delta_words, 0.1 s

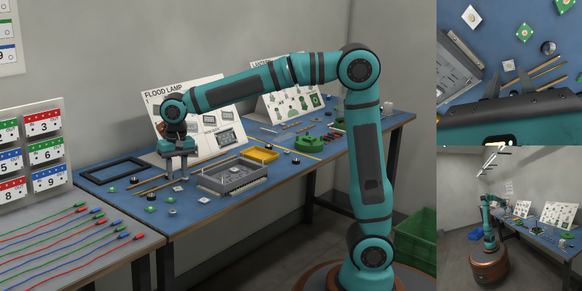R -129 672 1491, 0 100 0, -91 0 -42, 36. Base. Camera 730, 0 36 93, 100 -1 0

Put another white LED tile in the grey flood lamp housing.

R down 4 tipaway 0 B500500500
